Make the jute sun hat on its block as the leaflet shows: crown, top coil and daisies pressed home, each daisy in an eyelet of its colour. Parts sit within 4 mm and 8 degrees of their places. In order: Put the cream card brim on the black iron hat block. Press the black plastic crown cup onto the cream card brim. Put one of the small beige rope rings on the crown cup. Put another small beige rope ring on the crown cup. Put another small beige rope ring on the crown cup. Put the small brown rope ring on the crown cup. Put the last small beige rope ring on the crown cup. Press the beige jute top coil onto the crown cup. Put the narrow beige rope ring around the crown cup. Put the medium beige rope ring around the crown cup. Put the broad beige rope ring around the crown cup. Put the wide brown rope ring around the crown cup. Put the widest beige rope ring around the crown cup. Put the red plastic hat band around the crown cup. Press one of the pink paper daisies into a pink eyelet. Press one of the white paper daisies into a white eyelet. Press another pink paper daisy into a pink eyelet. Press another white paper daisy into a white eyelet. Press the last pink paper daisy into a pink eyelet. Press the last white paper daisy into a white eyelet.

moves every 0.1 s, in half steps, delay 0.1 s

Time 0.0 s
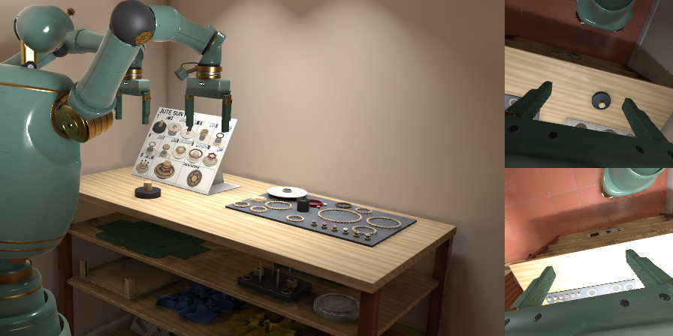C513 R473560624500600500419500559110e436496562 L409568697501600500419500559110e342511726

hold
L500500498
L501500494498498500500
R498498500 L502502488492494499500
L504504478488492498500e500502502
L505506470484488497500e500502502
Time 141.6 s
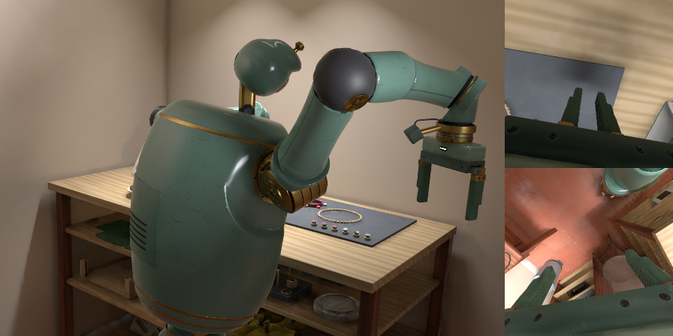C513 R593575508500600500453500588110e533514466 L509616711499600500425499566022e438566703

L609500469
L607500469
L607498471e603482513
L607498471e609478504
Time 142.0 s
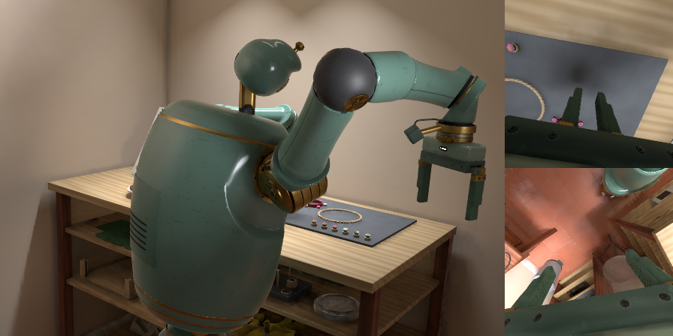C513 R593575508500600500453500588110e533514467 L533616705499600500425499566022e461563708

L609498471500500498500
L609498471
L607500471
L607498471
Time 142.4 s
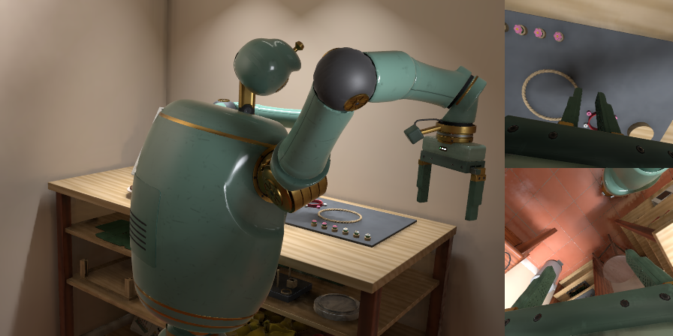C513 R593575508500600500453500588110e533514466 L556616698499600499425500566022e484560705

L607500471
L607504471
L607514473
L594530477
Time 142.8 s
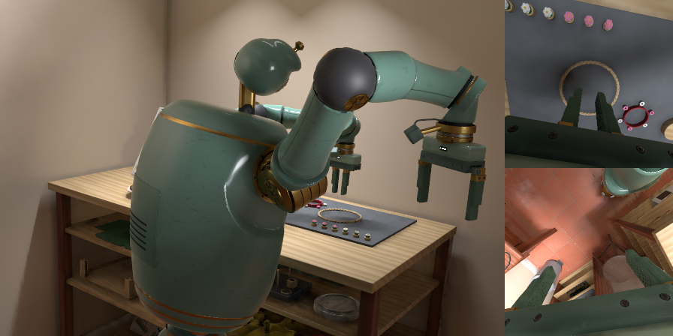C513 R593575508500600500453500588110e533514466 L579618692499600499425500566022e507561696

L570550482
L540548491
L516524499
L504504501
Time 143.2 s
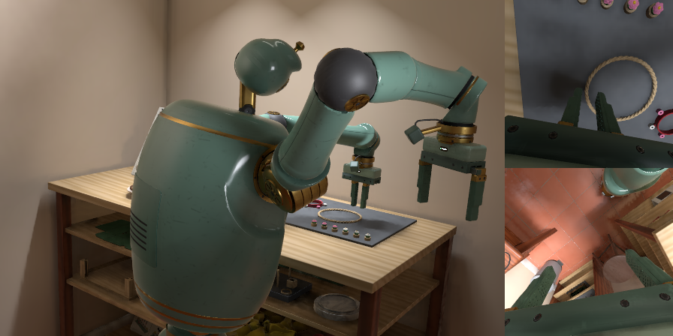C513 R593575508500600500453500588110e533514466 L589627689499600499425500566022e517567689

hold
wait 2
L500498502
hold
L500498502
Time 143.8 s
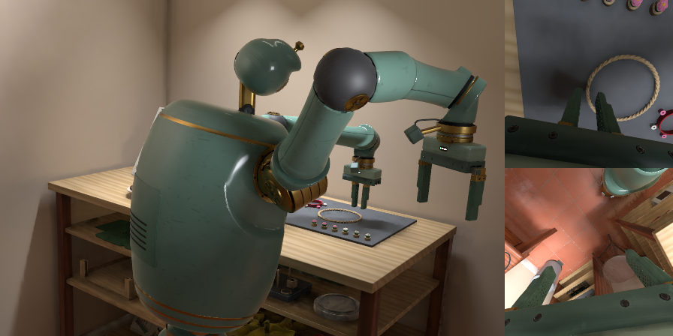C513 R593575508500600500453500588110e533514466 L589627689500600500425500566022e517567689

hold
L500498500
hold
L500502500
L500526500
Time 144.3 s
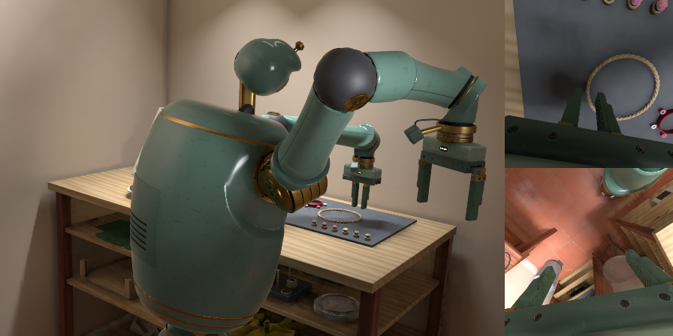C513 R593575508500600500453500588110e533514466 L589627689500600500425500566022e517567689

L500550500
L500552500
L498542500
L498522500
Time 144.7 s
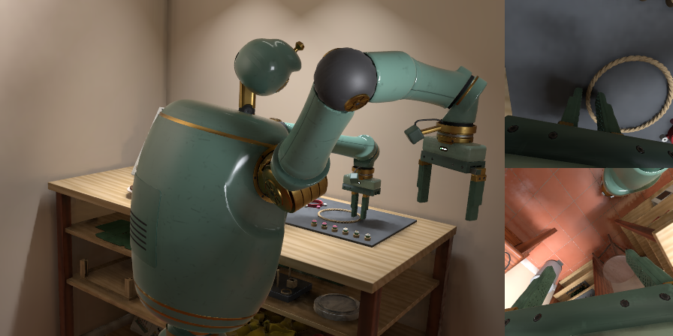C513 R593575508500600500453500588110e533514466 L589637689500600500425500566022e517573688

hold
hold
L498500498500500500478
hold
hold
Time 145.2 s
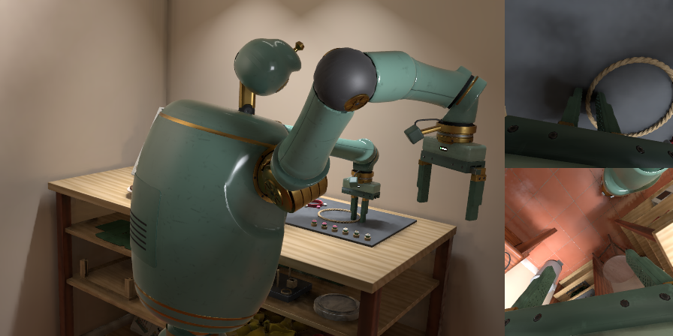C513 R593575508500600500453500588110e533514466 L589638689500600500425500566007e517573688

hold
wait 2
L500478500
L498452502
L489422504
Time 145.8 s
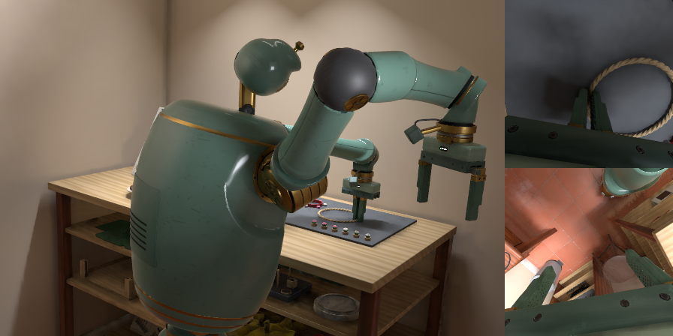C513 R593575508500600500453500588110e533514466 L589635689500600500425500566007e517571689

L474406507
L446416515
L419442522
L400470526
